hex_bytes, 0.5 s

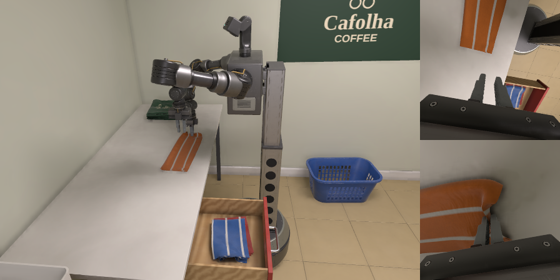R -167 909 1855, -1 100 -10, 16 10 98, 5. L -178 651 1383, 0 100 1, 99 0 -16, 20. Base. Camera 1723, -2 46 89, 100 4 0

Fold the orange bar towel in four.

80B7256917A18107FFF08800800800800800800D19800800800
